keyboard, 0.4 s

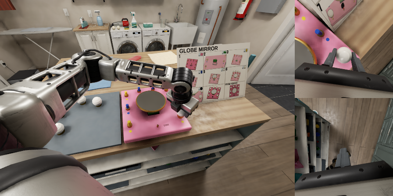R 462 338 -67, 15 98 10, 53 0 -85, 0. L 154 381 322, 26 94 22, 66 0 -75, 45. Base. Head 28 43. Camera 1350, 0 68 73, 100 0 0

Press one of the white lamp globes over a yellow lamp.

L> f3 x10
